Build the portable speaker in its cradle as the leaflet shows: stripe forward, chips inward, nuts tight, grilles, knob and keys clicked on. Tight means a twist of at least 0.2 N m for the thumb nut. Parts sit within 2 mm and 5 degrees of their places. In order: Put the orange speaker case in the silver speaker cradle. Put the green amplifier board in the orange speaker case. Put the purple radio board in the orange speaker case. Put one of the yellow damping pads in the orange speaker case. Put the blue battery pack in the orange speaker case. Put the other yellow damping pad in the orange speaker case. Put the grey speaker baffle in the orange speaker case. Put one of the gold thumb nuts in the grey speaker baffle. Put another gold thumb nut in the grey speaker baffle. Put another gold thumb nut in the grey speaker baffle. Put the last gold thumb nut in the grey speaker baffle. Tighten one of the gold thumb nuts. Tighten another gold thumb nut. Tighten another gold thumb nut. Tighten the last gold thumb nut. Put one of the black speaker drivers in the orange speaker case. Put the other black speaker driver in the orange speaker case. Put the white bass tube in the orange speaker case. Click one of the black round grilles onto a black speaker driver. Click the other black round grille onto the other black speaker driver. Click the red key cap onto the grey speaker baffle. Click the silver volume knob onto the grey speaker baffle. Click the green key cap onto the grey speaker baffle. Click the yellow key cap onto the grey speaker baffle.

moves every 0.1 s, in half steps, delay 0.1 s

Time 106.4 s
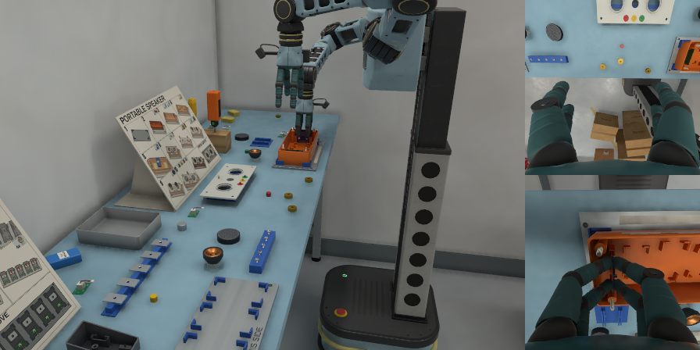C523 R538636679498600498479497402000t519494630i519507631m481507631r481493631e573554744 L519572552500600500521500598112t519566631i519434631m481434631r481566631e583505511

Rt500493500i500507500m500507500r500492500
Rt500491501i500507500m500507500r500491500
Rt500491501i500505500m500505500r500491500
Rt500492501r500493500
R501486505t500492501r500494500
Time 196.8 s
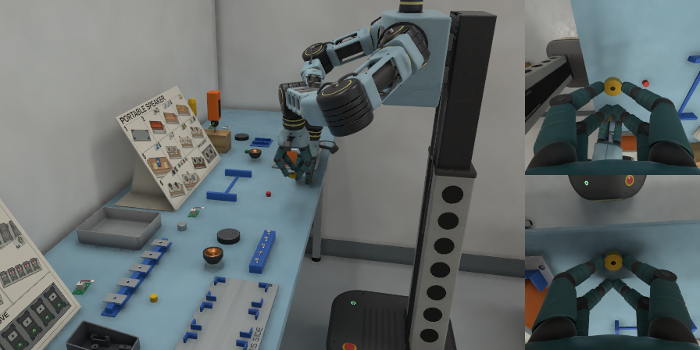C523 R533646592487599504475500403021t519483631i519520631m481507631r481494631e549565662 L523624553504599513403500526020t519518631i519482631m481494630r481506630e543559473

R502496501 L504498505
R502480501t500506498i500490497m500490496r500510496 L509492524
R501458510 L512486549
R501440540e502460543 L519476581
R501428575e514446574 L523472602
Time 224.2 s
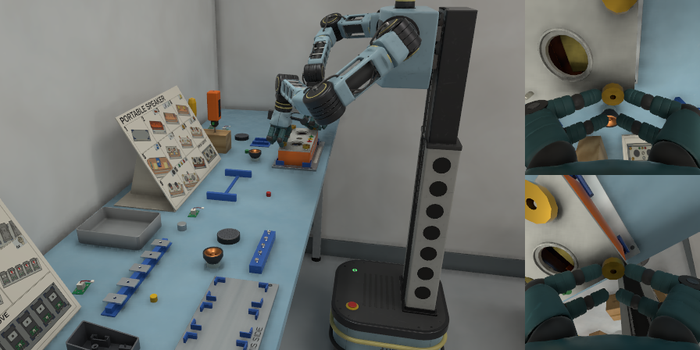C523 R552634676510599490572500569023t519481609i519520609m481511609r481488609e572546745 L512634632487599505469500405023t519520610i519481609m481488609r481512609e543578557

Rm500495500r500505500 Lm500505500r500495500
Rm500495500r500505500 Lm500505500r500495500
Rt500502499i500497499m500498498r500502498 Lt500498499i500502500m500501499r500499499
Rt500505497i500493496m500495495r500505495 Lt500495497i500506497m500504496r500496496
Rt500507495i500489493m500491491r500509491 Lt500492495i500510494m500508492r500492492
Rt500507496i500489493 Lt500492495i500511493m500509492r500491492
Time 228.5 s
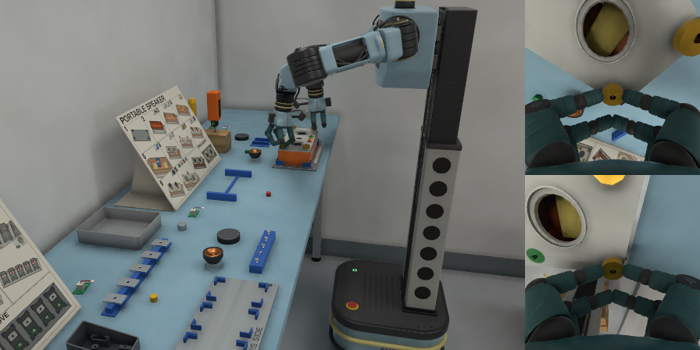C523 R554635680514599498508500600018t519483608i519518608m481505607r481494607e587575745 L513635629487599494545500411018t519517608i519483608m481494607r481505607e531554561

hold
Rt500503498i500495497m500496497r500504497 Lt500496498i500505497m500504497r500496497
Rt500500501i500500501m500501500r500501500 Lt500499500i500500499m500499500r500499500
Rt500498500i500502500m500502500r500498500 Lt500502500i500498500m500498500r500502500
Rt500496500i500504500m500504500r500496500 Lt500504500i500496500m500496500r500504500
Rt500491501i500508502m500515500r500484500 Lt500509502i500492502m500485500r500516500
Rt500490503i500509503m500517501r500483501 Lt500509503i500491503m500484501r500517501
R501498498t500495502i500505502r500486502 Lt500505501i500495501m500486501r500515501
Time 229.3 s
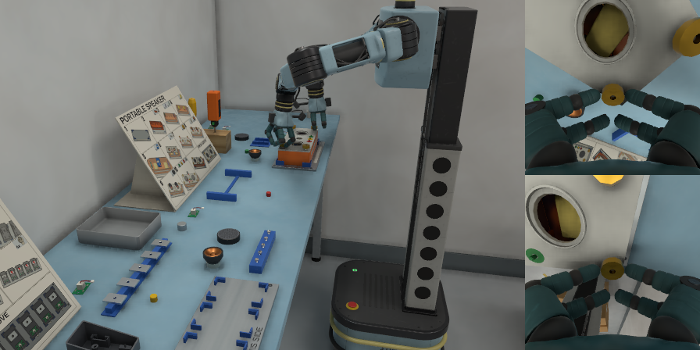C523 R554635680514599498508500600030t519477609i519523610m481514608r481486608e587575745 L513635629487599494545500410030t519524610i519477609m481486608r481514608e531554561

Rt500499500i500501499m500508501 Lt500500499i500499500m500492501r500508501
R501496503502474501500t500501499m500504501 L505498496500474500500r500504501
R500494512502430501500i500499499 L509496489500430500500m500498501
R498494520500388500500r500499500 L514494485500388500500
R494496525500362500500 L518496485500362500500
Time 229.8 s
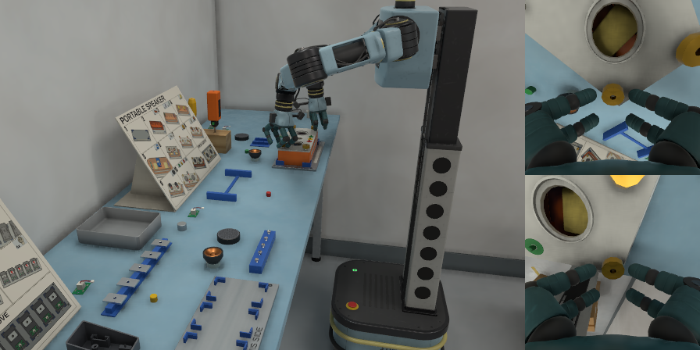C523 R554634681514599502487500599035t519474610i519525610m481525610r481476610e586575745 L513634628489599492562500422035t519525610i519474610m481475609r481525609e531554561

R488496523500352500500e476468504 L522496487499352502500
R485498521500348500500e476466504 L524498491499350502500
R481498516501348498500e477466503 L525498497500350500500
R479498511501346498500e482468503 L525500501500350500500
R475498506500346500500e484468504 L524500507500348500500
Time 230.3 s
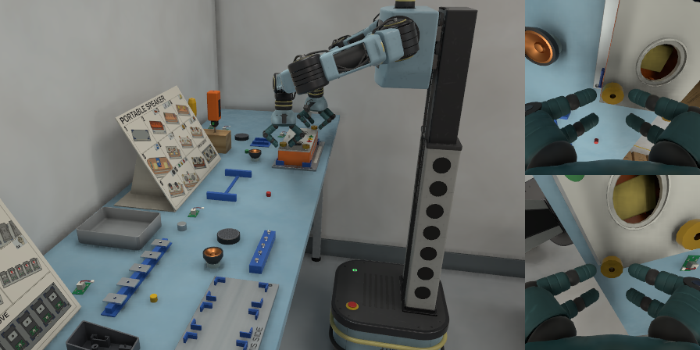C523 R551634685505599513408500540035t519475610i519526610m481525610r481475610e582569746 L518634626501599486599500512035t519525610i519474610m481475610r481525610e532559561

R475498499500346500500e487468506 L522500511498348499500e508518495
R475498494500348500500e487468506 L521500515500348500500
R478498489500348500500e490468505 L516498519500348500500
R480498486500348500500e493470508 L513498522500348500500
R484498481500348500500e491468507 L507498523500350500500
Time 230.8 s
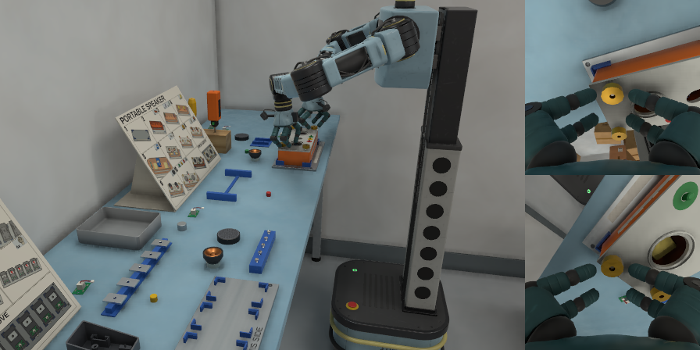C523 R545634685492599511421500439035t519475610i519526610m481525610r481475610e579562747 L522634629513599495538500593035t519525610i519474610m481475610r481525610e534563560

R488498477500346500500 L500500523500350500500
R494498475500346500500 L496500523500350500500
R499498474500346500500 L490500520500348500500
R505498473500348500500 L489500519500348500500
R511498474500348500500e490470501 L485498514500348500500
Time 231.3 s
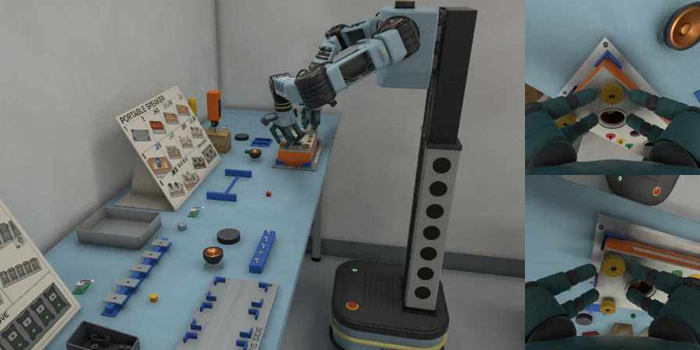C523 R543634680487599498516500401035t519475610i519526610m481525610r481475610e578557748 L521634634511599508438500578035t519525610i519474610m481475610r481525610e537567557

R516500477500348500500e488468500 L481498512502348501500
R520500482500348500500e486468496 L478500505502348501500
R523498486500346500500 L477500500502348501500
R525498489498346499500 L479500497500348500500
R526498495498346499500 L480498490500348500500
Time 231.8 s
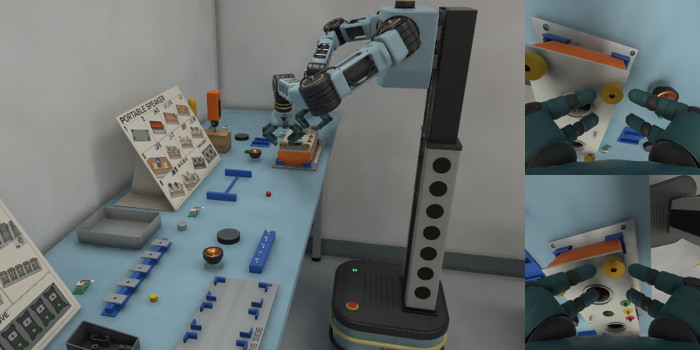C523 R546634676495599488594500466035t519475610i519526610m481525610r481475610e576551748 L516634636498599514401500484035t519525610i519474610m481475610r481525610e540571555

R529500501498348499500 L482500487500348500500
R528502508498348499500 L484504484502350501500
R523504509500372500500e484484488 L490506485502374501500
R515502507500418500500e487488490 L495502490499418502500
R508500502500460500500e491492492 L499500495499460502500
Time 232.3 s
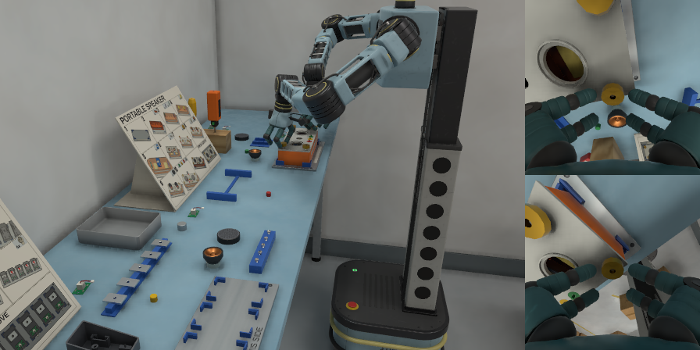C523 R552634676509599489579500561035t519475610i519526610m481525610r481475610e573547746 L513635633487599506459501409035t519525610i519474610m481475610r481525610e543577557

R504500500
hold
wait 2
Rt500504499i500496499m500496499r500504499 Lt500495499i500504499m500504499r500496499
hold
Rt500504499i500496499m500496499r500505499 Lm500504499r500495499
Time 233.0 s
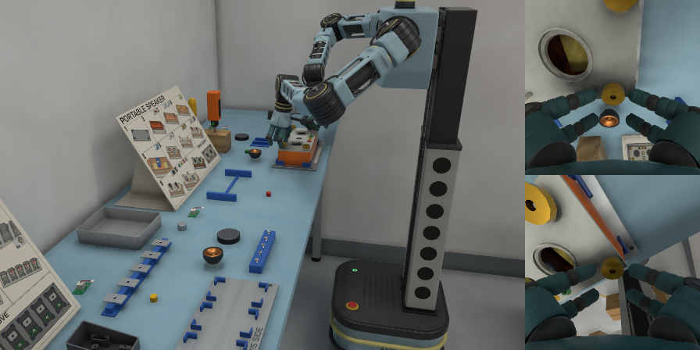C523 R552634677510599490572500569034t519475610i519525610m481525610r481475609e572546746 L512635633486599504469500405033t519525609i519475610m481475610r481525610e543578557

Rt500505500i500495500m500495500r500505500 Lt500495500i500505500m500505500r500495500
Rt500505500i500495500m500495500r500505500 Lt500495500i500505500m500505500r500495500
Rt500505500i500495500m500495500r500505500 Li500505500m500505500r500495500
Rt500499500i500499500m500495500r500505500 Lt500501500i500505500m500505500r500495500
Rt500499500m500495500r500505500 Li500500499m500505500r500495500
